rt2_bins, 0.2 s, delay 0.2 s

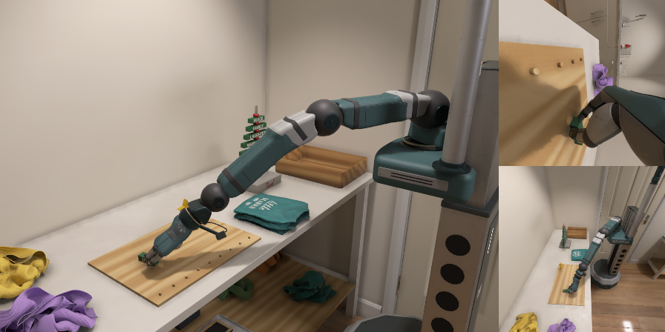R 519 668 773, 65 9 -75, -14 99 0, 6, tips 15 31 124, 16 61 125, 6 44 71. Base. Camera -277 1249 1371, 59 -73 -33, -78 -63 0

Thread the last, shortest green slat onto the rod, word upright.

0 128 128 134 128 128 128 255 128 128 128 128 128 128 128 128 127 128 128 128
